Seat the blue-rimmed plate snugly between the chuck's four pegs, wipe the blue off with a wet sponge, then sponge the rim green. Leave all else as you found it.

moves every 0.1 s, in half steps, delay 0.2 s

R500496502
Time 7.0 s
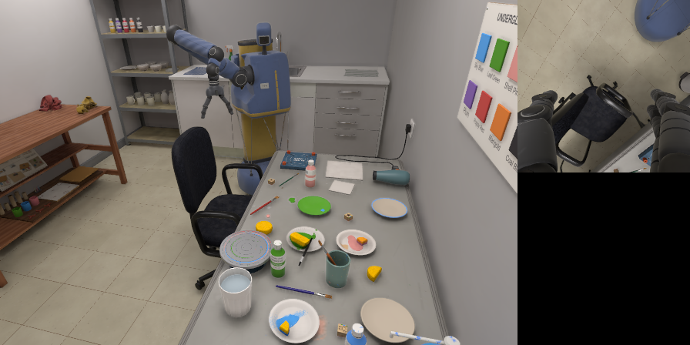C529 R428661740500600499593500538152t500408677i515590678m485590678e362553827

hold
R502490504e498498496
R502484504e498490496
R502476502e498484496
R500470502e498478496
R500464502e498472496
R502458504e498466496
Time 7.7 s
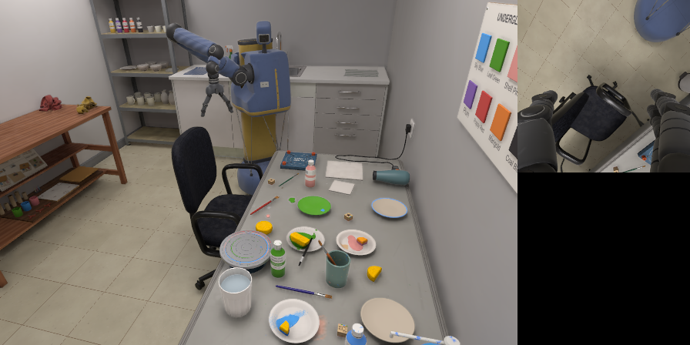C529 R428658740500600499593500538152t500408677i515590678m485590678e362550827

R502454504e498462498
R502446502e500458500
R500446502e500460500
R500454504e498464498
R502456504e498464496
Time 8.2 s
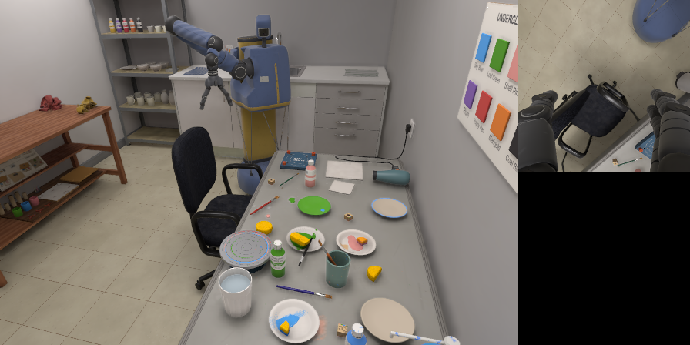C529 R428646740500600499593500538152t500408677i515590678m485590678e362540827

R502454502e498462496
R502456502e498464496
R500456504e498464498
R500458504e498466496
R502456502e498464496
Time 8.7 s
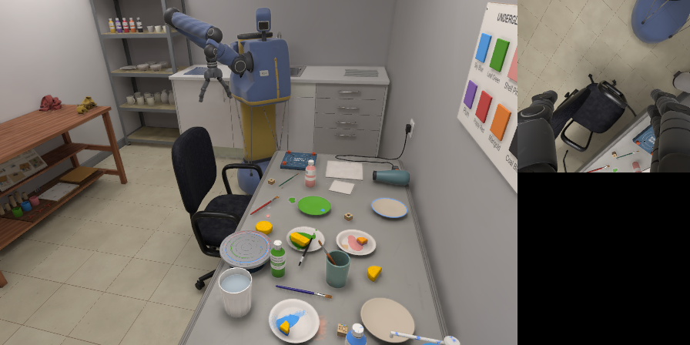C529 R428635740500600499593500538152t500408677i515590678m485590678e362528827

R502456502e498464496
R502458504e498466496
R500460504e496466496
R500454502e498462496
R502452502e498462498
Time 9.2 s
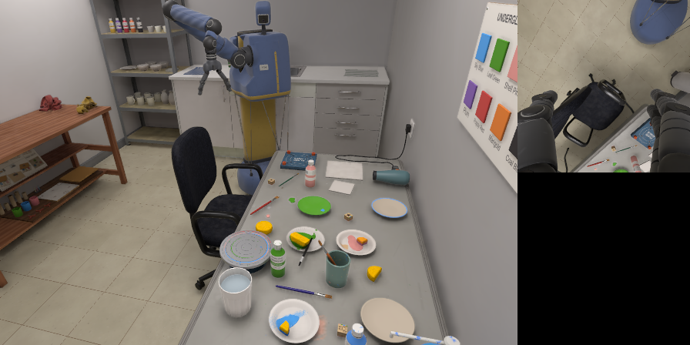C529 R428624740500600499593500538152t500408677i515590678m485590678e362517827

R502456504e498464496
R502456504e498464496
R500456504e498464496
R500456504e498464496
R502454502e498462498
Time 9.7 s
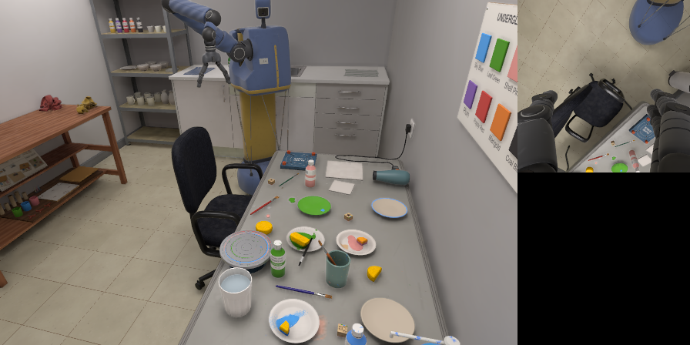C529 R428612740500600499593500538152t500408677i515590678m485590678e362506827

R502454502e498462496
R502452504e498462496
R502456504e498462496
R502456504e498462496
R500454504e498462496
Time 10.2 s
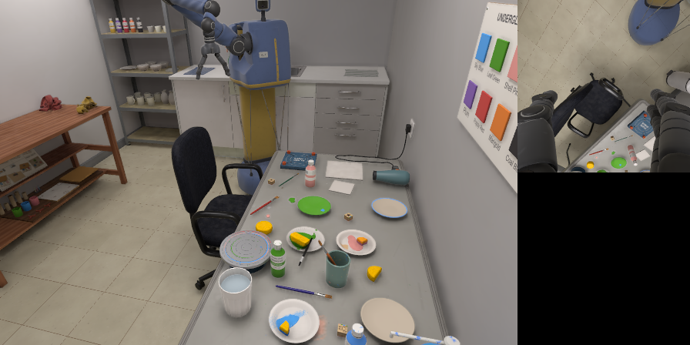C529 R428600740500600499593500538152t500408677i515590678m485590678e362494827

R500452504e498462498
R502456502e498466496
R502458502e498466496
R502458504e498464496
R502456504e496464496
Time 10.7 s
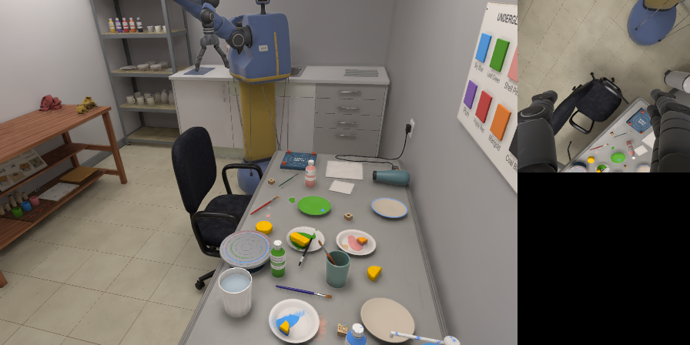C529 R428589740500600499593500538152t500408677i515590678m485590678e362483827

R502456504e496464496
R500454504e498462498
R500454504e498464498
R502454504e498464496
R502456504e498464496
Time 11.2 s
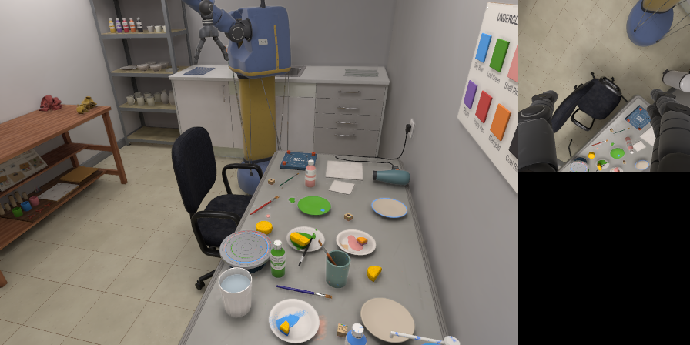C529 R428578740500600499593500538152t500408677i515590678m485590678e362472827

R502458502e498464496
R502460502e497466494
R502464504e495468494
R502472504e493476495
R500478504e495484494
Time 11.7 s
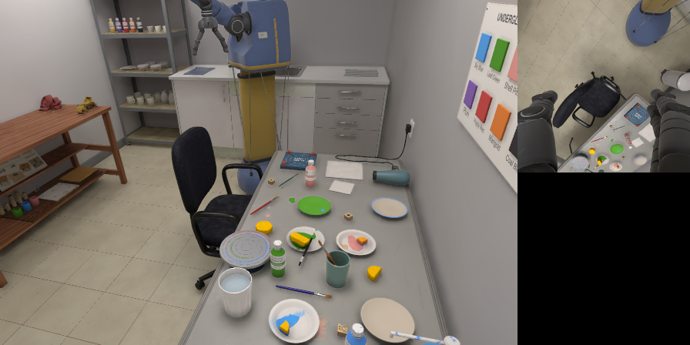C529 R428567740500600499593500537152t500408677i515590678m485590678e362461827

R500486504e496494496
hold
hold
hold
hold
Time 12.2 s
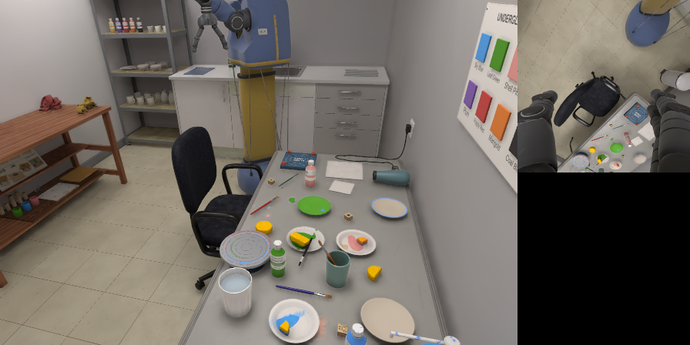C529 R428564740500600499593500537152t500408677i515590678m485590678e362456827

B500499500
B500497501
B501495501
B501494502
B501493502
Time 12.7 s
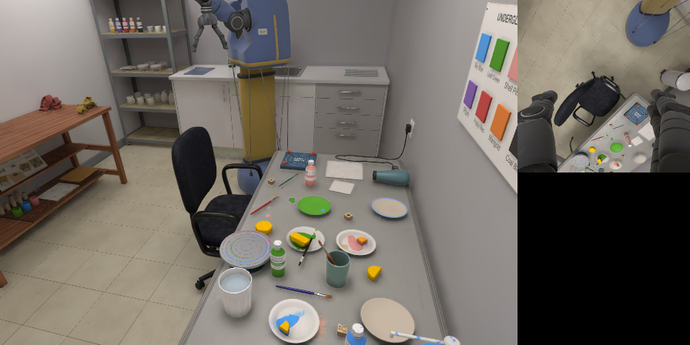C529 R427564740500600499593500538152t500408677i515590678m485590678e361456826

B501492502
B501490502
B501488503
B501487504
B502486504
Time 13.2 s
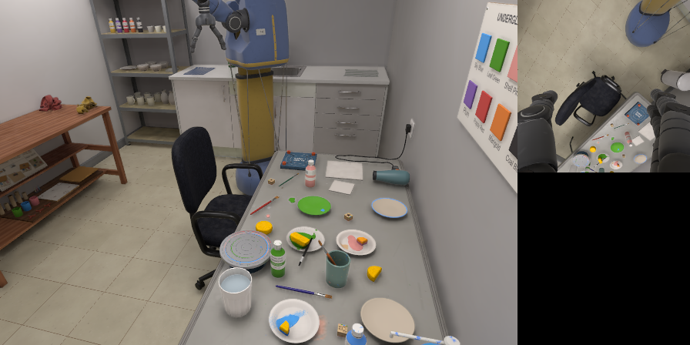C529 R425564737500600499592500538152t500408677i515590678m485590678e358456823

B502484504
B502483505
B502481505
B502480505
B503479506
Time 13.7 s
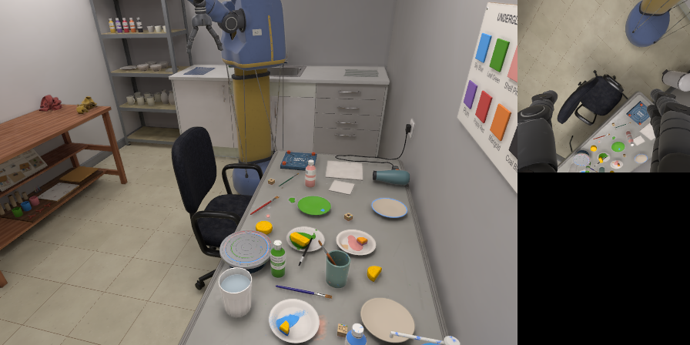C529 R421564732500600499592500540152t500408677i515590678m485590678e353456817

B503478506
B503476506
B503475507
B503473507
B503472507
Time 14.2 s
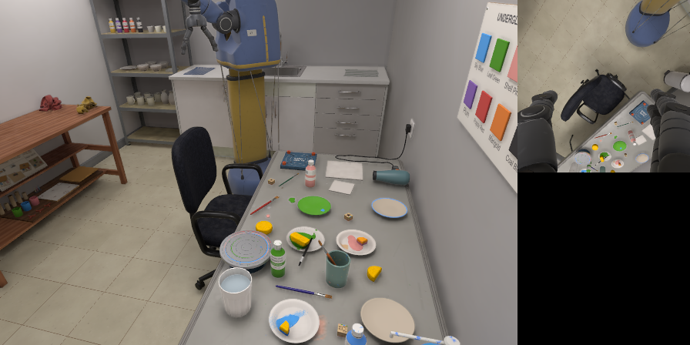C529 R414564724500600499591500542152t500408677i515590678m485590678e345456808

B503471508
B504471508
B504469508
B504468509
B504466509
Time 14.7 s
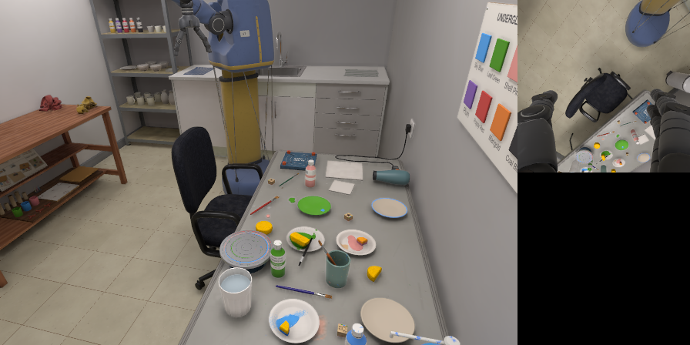C529 R406564714501600499590500545152t500408677i515590678m485590678e335456796

B504466509
B504465510
B504464510
B505463510
B505462510
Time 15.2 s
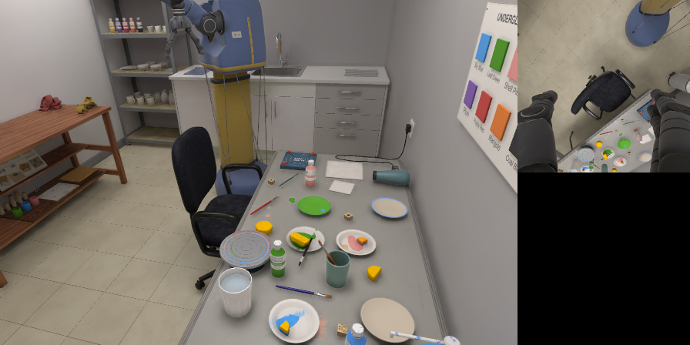C529 R398564701501600500588500548152t500408677i515590678m485590678e324456781

B505461510
B505460511
B505459511
B505458511
B505457511
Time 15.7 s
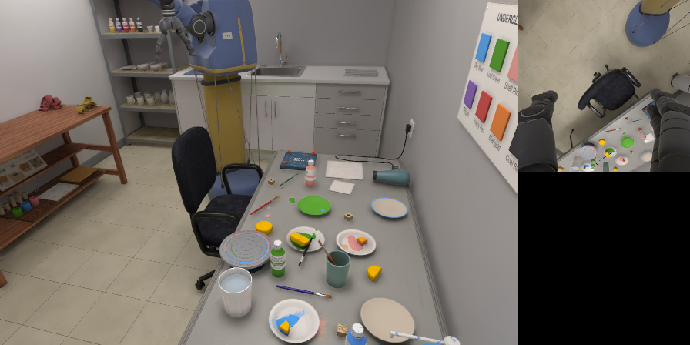C529 R388564687500600500586500551152t500408677i515590678m485590678e311456764

B505457512
B506456512
B506456512
B505455512
B505455512
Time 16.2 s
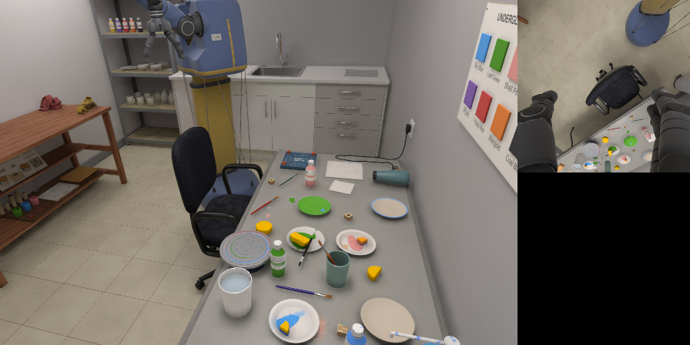C529 R378564670501600500584500555152t500408677i515590678m485590678e298456744

B506454512
B506453512
B506453513
B506453513
B506453513
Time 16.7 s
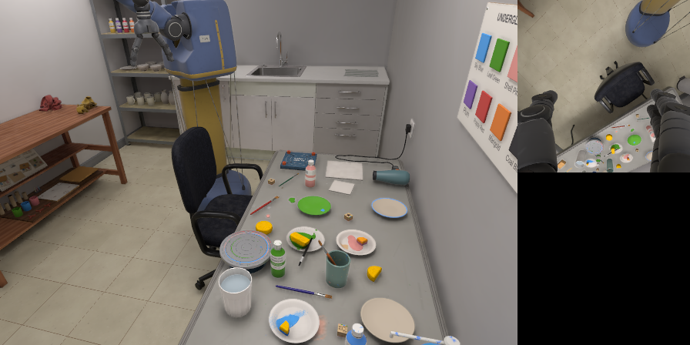C529 R369564652501600500581500559152t500408677i515590678m485590678e285456722

B506452513
B506452513
B506452512
B506452513
B506452513
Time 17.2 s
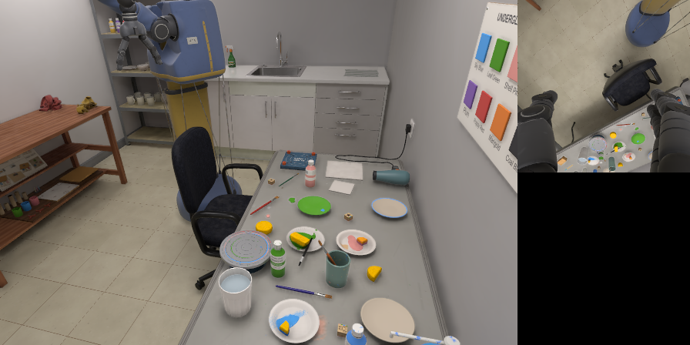C529 R360564633501600500578500563152t500408677i515590678m485590678e273456699

B506451513
B506452513
B506451513
B506452513
B506451513
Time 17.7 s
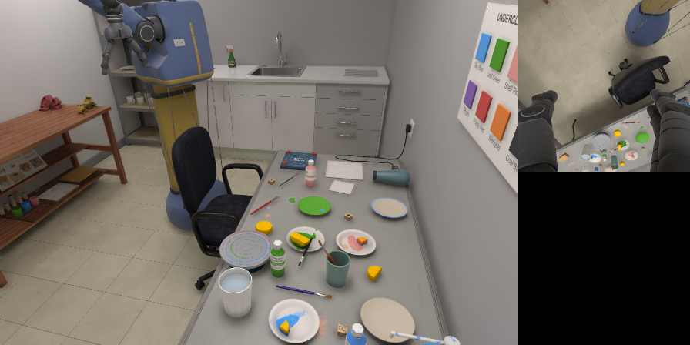C529 R351564613501600500575500566152t500408677i515590678m485590678e261456674

B506452513
B506452513
B506453513
B506452513
B506452513
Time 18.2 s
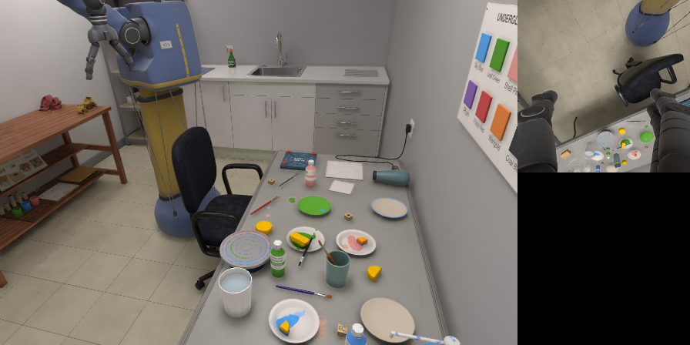C529 R344564592501600500571500570152t500408677i515590678m485590678e251456650

B506452512
B506454512
B506454513
B506454513
B505456512
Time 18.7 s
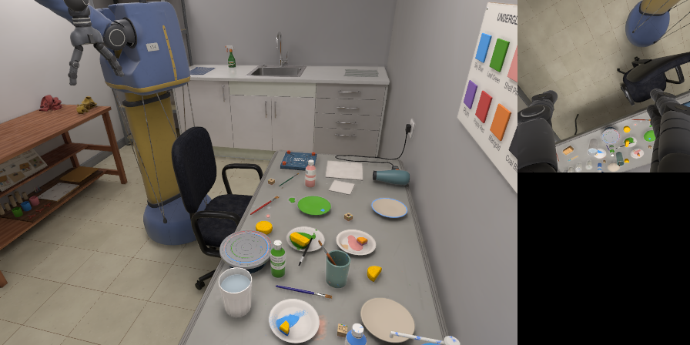C529 R338564572501600500568500573152t500408677i515590678m485590678e242456625

B505456511
B505456511
B506457512
B506457512
B505458511
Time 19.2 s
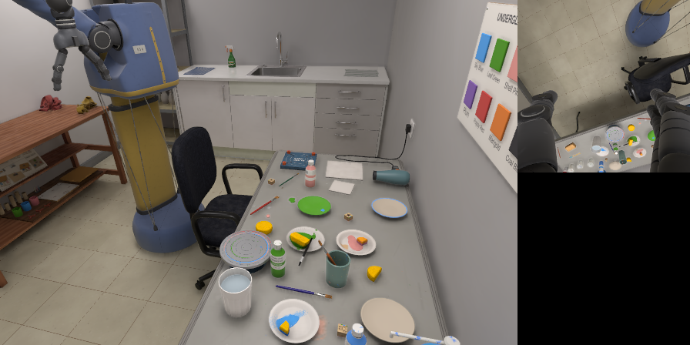C529 R333564553501600500565500576152t500408677i515590678m485590678e235456601

B505459511
B505460511
B505461510
B504461510
B504463510
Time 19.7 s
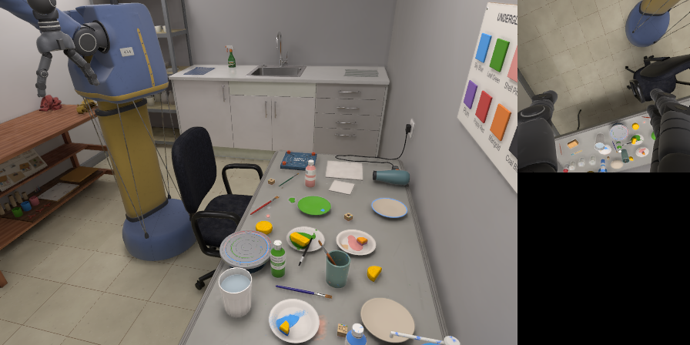C529 R329564535501600500561500579152t500408677i515590678m485590678e230456579

B505463510
B505464510
B504466509
B504466509
B504468509
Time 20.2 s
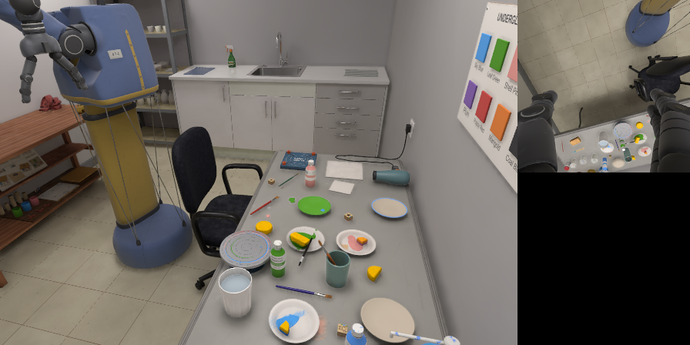C529 R327564519501600500558500581152t500408677i515590678m485590678e225456559

B504469508
B503470508
B503471508
B503473508
B504474507
